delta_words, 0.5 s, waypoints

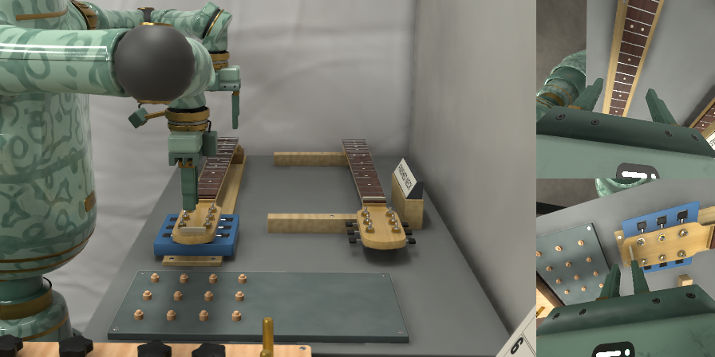R -129 369 1103, 0 100 0, 4 0 100, 20. L -116 328 1500, 0 100 1, 100 0 -3, 75. Base. Camera 469, 0 29 96, 100 1 0

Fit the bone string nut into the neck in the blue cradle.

R down 24 away 13 tipaway 0 L right 0 B500500500
